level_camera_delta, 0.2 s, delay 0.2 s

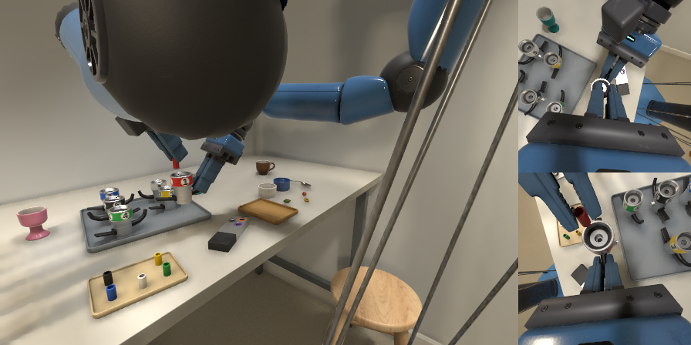R -130 163 519, -48 81 -34, -58 0 81, 10. L -165 84 484, 32 83 45, 82 0 -57, 11. Camera 275, 0 25 97, 100 0 0

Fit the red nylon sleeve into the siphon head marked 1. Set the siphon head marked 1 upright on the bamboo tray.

R500500500500500500490 L505514516500500500489
